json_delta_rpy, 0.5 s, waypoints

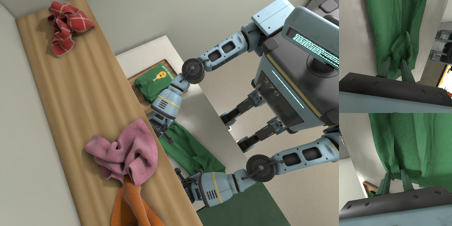R 529 -187 33, -48 -14 -87, 82 29 -50, 29. L 526 107 36, -56 -19 -81, -82 1 57, 28. Base. Camera 679 77 1044, -17 -30 -94, -88 47 0

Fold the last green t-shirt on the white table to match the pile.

{"right": {"position": {"x": 7.3, "y": -1.9, "z": 48.5}, "rotation": {"roll": -0.2, "pitch": -6.4, "yaw": -4.1}}, "left": {"position": {"x": 9.2, "y": -0.3, "z": 43.6}, "rotation": {"roll": 6.8, "pitch": -16.4, "yaw": 4.0}}, "base": {"forward": 0.0, "left": -0.1, "turn_left": 0.0}}
